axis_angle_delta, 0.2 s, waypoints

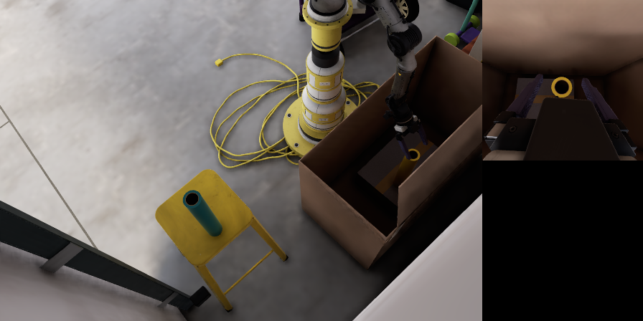R 368 348 494, 45 42 -79, 69 -73 0, 80. Camera 1132 -38 2036, -41 -17 -90, -8 99 -15

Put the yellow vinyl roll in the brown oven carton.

position: 0.1 0.1 4.9
